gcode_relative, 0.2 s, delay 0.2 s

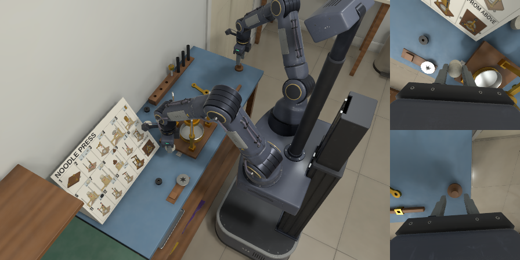R 420 -438 868, 0 0 -100, 0 -100 0, 44. L 440 243 915, 0 0 -100, 46 -89 0, 34. Base. Camera -28 857 2077, 29 -51 -81, -87 -48 -1

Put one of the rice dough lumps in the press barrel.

T2 G91 G1 X-2.9 Y-32.5 Z34.0 A0.0 B-0.1 C-5.4 S32.2
